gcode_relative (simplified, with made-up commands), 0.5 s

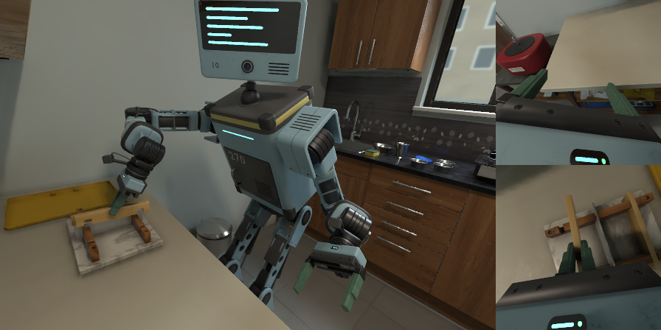R 561 -91 921, 54 -9 -84, -15 -99 1, 11. L 308 471 890, 90 15 -41, -4 -91 -42, 110. Base. Camera 710 636 1300, -66 -69 -31, -74 67 7

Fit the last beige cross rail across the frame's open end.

T1 G91 G1 X4.5 Y28.8 Z-15.2 A0.0 B0.0 C5.7 S0.4
